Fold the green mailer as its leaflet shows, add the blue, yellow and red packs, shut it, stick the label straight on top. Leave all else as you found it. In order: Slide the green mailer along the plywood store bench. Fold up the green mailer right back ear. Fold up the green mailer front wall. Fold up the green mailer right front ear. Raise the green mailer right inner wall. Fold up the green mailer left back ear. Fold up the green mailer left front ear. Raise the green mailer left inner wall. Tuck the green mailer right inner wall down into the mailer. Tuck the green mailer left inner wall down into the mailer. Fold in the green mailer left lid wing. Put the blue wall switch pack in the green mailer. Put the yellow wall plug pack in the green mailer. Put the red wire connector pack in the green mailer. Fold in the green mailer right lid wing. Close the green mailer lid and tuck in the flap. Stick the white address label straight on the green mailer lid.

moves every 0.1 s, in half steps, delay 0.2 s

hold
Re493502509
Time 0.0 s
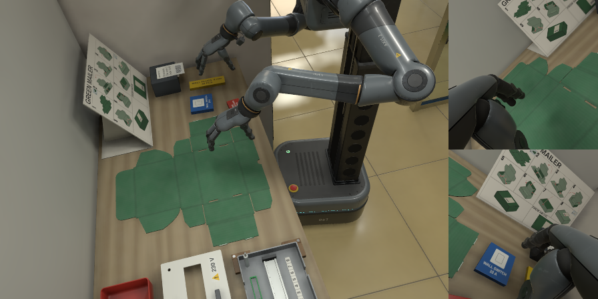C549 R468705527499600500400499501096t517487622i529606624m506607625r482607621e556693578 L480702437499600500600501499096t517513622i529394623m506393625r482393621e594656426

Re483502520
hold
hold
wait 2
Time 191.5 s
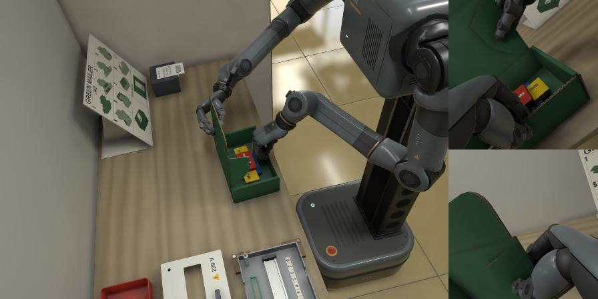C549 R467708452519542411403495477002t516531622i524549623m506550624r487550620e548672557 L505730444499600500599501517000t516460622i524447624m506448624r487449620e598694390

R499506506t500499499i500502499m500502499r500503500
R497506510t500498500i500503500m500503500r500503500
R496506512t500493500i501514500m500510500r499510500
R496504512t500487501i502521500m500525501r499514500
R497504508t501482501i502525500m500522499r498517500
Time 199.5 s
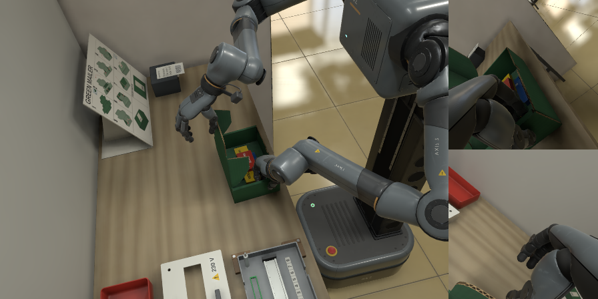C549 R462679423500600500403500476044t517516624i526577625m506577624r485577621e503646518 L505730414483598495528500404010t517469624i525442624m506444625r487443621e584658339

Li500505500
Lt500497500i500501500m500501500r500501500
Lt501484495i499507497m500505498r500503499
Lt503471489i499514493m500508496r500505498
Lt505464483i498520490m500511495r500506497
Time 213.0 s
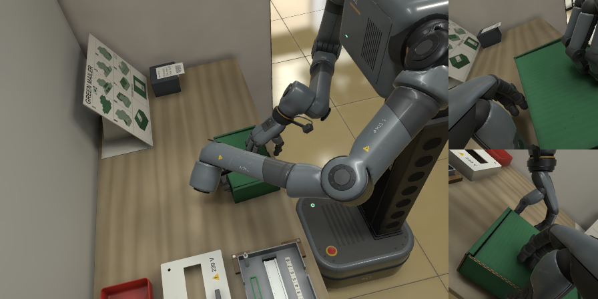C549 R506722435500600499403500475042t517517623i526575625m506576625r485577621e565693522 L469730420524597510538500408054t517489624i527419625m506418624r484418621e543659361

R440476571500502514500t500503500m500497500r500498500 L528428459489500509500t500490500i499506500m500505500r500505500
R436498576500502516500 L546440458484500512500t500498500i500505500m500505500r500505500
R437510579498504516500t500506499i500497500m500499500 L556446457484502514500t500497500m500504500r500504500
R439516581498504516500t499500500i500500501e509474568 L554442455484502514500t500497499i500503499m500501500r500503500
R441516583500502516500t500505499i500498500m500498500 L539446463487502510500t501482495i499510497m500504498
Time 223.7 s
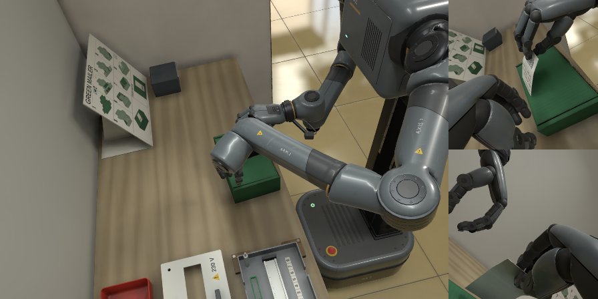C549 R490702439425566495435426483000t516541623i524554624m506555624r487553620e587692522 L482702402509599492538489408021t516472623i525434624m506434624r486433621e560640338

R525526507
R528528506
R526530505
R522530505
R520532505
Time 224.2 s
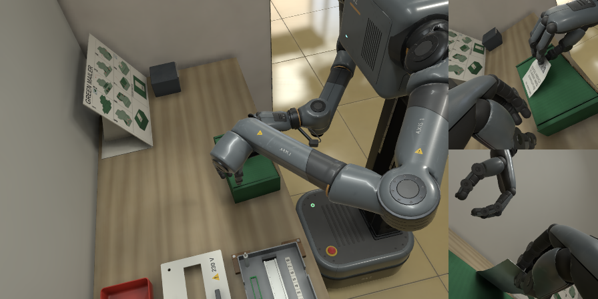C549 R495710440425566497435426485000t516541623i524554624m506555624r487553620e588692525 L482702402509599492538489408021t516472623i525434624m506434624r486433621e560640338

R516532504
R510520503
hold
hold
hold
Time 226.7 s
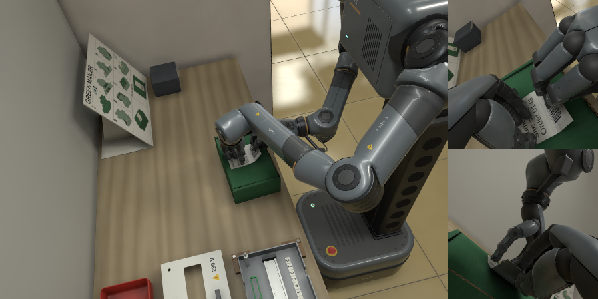C549 R500718440425566500434426488000t517540623i524553623m506555623r487553620e589692524 L484722434513598484535480408019t516472623i525437623m506436623r486434621e545654356

R502496500t500499500i500501500m500501500 Li501493502
Rt500499500i500502500m500502500r500502500 Lm500495502
R500498500t500499499i500503500m500503500r500503500 Li501492502
Rt500499499i500503500m500503500r500504500
Rt500495499i501506500m500506500r499507500 Li501491502
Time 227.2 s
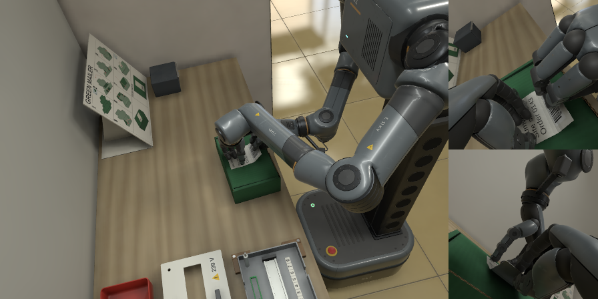C549 R500718440425566500434426488001t517538624i524554623m506555623r487554620e589692524 L484721434513598484535481408020t516472623i525437624m506435624r486434621e545654356

Rt500493500i501507501m500506501r499507501 Lm500495502
Rt500493500r499506501 Li501490502m500494503
Rt500495500i500504501
Rm500501500 Li501490502
Li501490502m500494503
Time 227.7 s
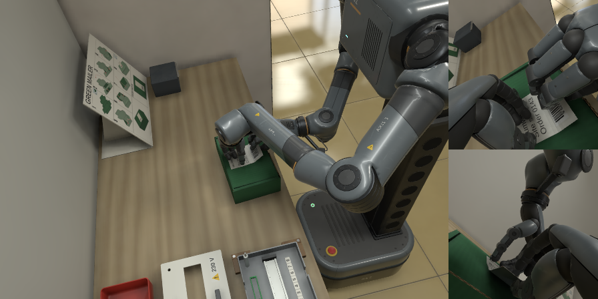C549 R500718440425566500434426488017t517529623i525562624m506563624r486563621e589692524 L484721434513598484534480408020t516472623i525436624m506435624r486434621e545654356

R500498500t500501500 Li501490502
hold
R500498500t500502500 L502514498i501490502m500493503
R500498500t500503500
R502498502
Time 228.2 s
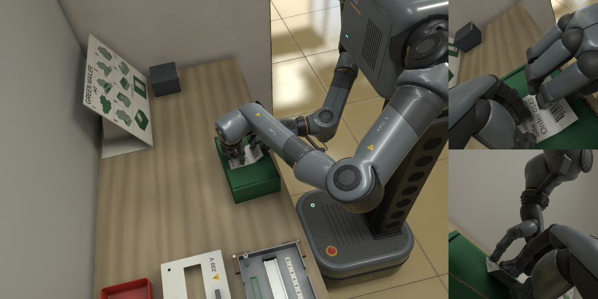C549 R500717440425566500434426488021t517526624i525564624m506564624r486564621e589692524 L484721434513598484534480408021t516472623i525434625m506435624r486434621e545654355

R514498504t500503499
R525498507t500503499
R535496509
R539496507t499504499
R549494508 Li501491501m500492503
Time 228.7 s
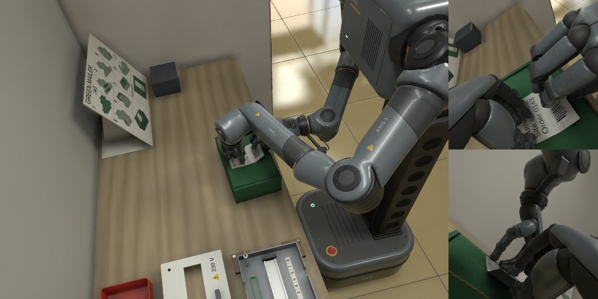C549 R502718441425566500434426488020t518528624i525564625m506564624r486564621e590691525 L484721434513598484534481408022t516472623i525434625m506435624r486434621e545654356

R553500511t499502499 L499516492
R543518508500498498500t500499500 Li501493501m500493503
R534534504500496498500 L499516494m500494503
R524550499500492500500 Li500495501
R515558496500492500500
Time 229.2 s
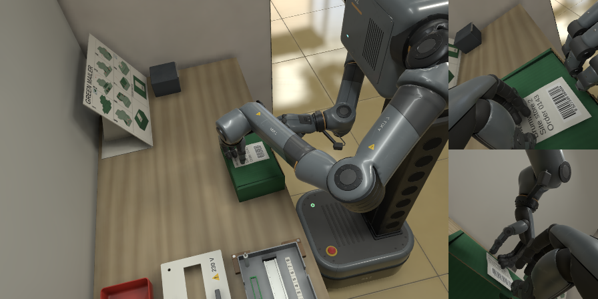C549 R513717444425566500434426488016t517531623i525564625m506564624r486564621e596689530 L485721434512598484534481408024t516472623i525431625m506433625r486434621e545654356

R503550494500494500500 Li500496500m500494503
R493538493500494500500
R481526491 L499514492i500497500m500494503
R477518493 L503512490496502497500m500494503
R478510495i500503501 L515514494i500499500
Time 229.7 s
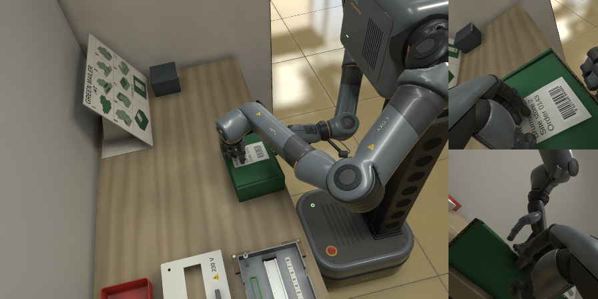C549 R518730443425566495436425484017t517530623i525563624m506564624r486564621e592689531 L484721434512598484534481408024t516472623i526431625m506433625r486434621e545654355

Ri500505501m500503501 L528514500i500501500
Ri500506502m500503502 L534514504i500501500m500495502
Rm500504503 L533514506i500502500
Ri501507502m500504502 L534514504
Rm500505502 L534514504i500501500
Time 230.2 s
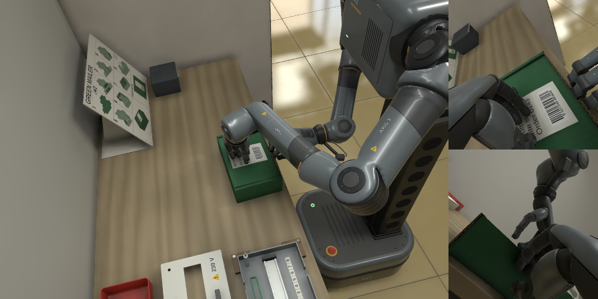C549 R516732442425566494436425483015t517530623i525560624m506561623r486564621e590690530 L488721434511598483534480408024t516472623i526431625m506433625r486434621e547654354

Ri501507502 L534512504
Ri501508501m500505502 L534512504
L533512506501500496500i500501500
R492500501i501507501 L531510506
L522510503
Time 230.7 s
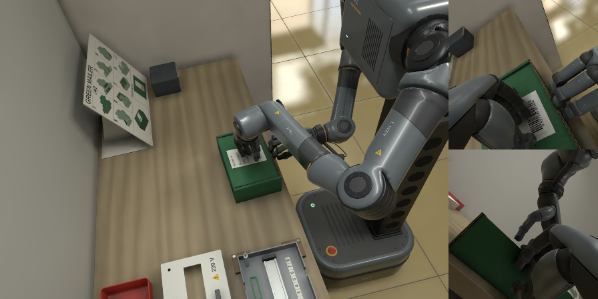C549 R516733442425566494436425483017t517530623i525563625m506564625r486564621e590690530 L496722436512598483534480408022t516472623i525433625m506434624r486434621e550656352

hold
Lm500493503
hold
Rt500499500i501507501m500504500r500501500 Lt500501500i500499500m500492503r500499500
R503492508t500493500i501513501m500510500r499507500 L501492496t500507500i501494500m500485503r499494500
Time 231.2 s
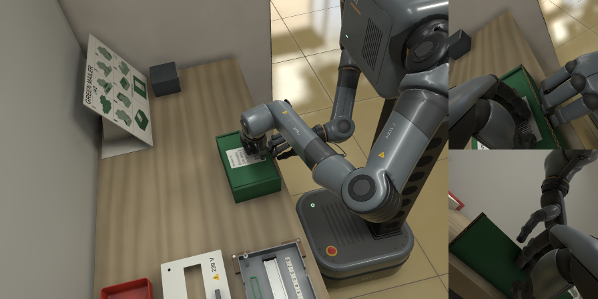C549 R516733442425566494436425483018t517530623i525564625m506565625r486564621e590690530 L500722438512598483534480408022t516472623i525434625m506435624r486434621e552656351

R519478521t500487500i502520500m500516499r499511500 L501466494t500512500i501488500m500480502r499489500
R523466539t500483500i502525498m500517499r499514500 L497452479500498498500t500515500i501485500m500478500r499488500
R514458560i501513499m500510500r499512500 L498452453502496502500m500492498r499489500
R502454575i500501500m500503500r499508500 L499464429503492504500m500501498
R496452578i499494501 L499474413503490506500m500505499
R492454580 L498480405505490507500r500499500
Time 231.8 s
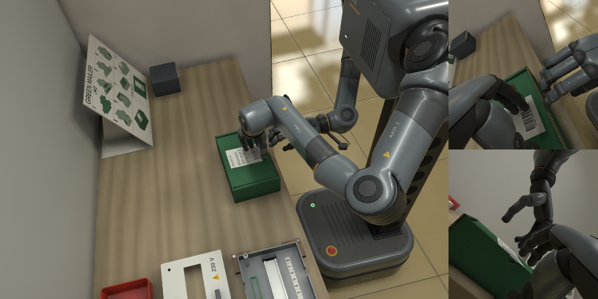C549 R519726450426567494435426483056t517514623i527589624m506583624r485578621e594686539 L500714432512598484535481408055t516487623i527419625m506412626r484420621e554651346

R492454580i500497500e511446568 L499484403505490507500m500502500e565444454
R494466560 L500484405503490506500
R499484526 L500482407503490506500
L499488429503492504500
L498496466
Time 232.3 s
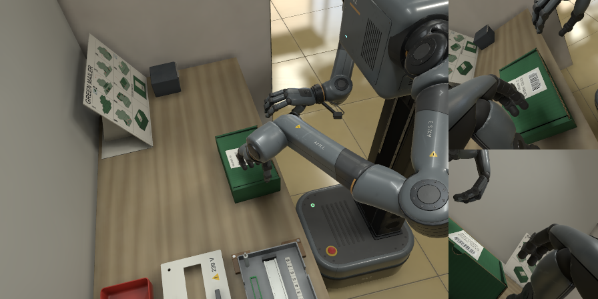C549 R517714470426567494435426483055t517511623i527583625m506583624r484582621e597673558 L500708408507599489545487411055t516489623i527417625m506417625r484417621e571638333

R498502500
L497500504
hold
hold
hold
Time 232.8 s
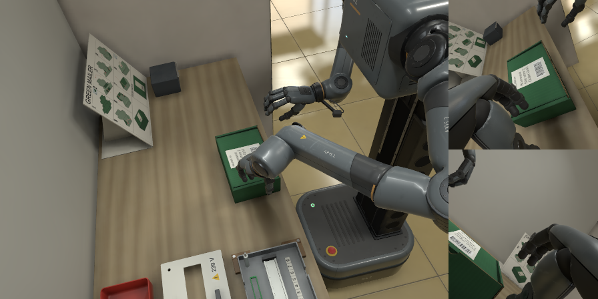C549 R517714471426566494435426483055t517511623i527583625m506583624r484582621e597673558 L500706398505599491548490413055t516489623i527417625m506417625r484417621e577633331

L502500498
hold
hold
hold
hold
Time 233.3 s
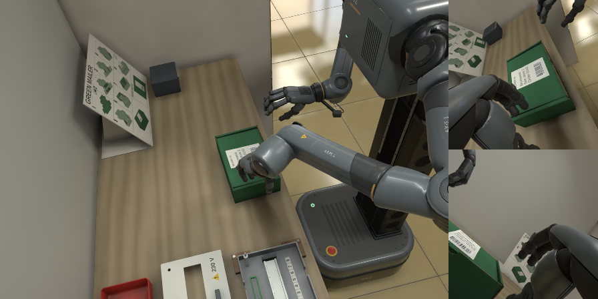C549 R517714471425566494435426483055t517511623i527583625m506583624r484582621e597673558 L500706398505599491548489413055t516489623i527417625m506417625r484417621e577633331

hold
hold
hold
hold
hold
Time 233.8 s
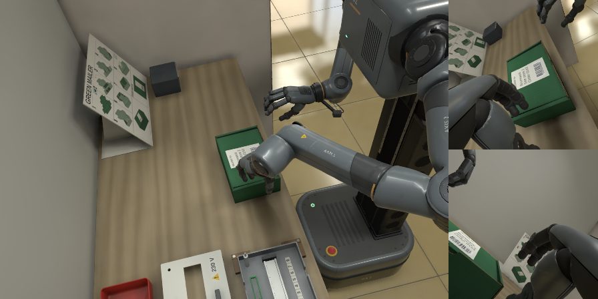C549 R517714471425566494435426483055t517511623i527583625m506583624r484582621e597673558 L500706398505599491548489413055t516489623i527417625m506417625r484417621e577633331

hold
hold
hold
hold
hold
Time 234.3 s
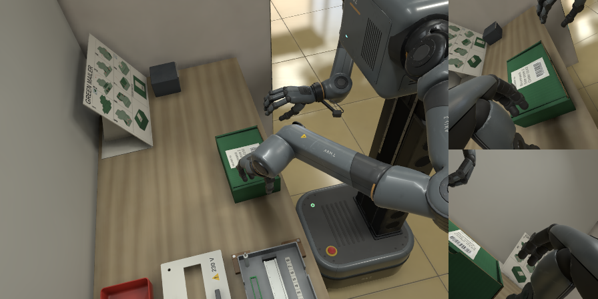C549 R517714471425566494435426483055t517511623i527583625m506583624r484582621e597673558 L500706399505599491548489413055t516489623i527417625m506417625r484417621e577633331

done
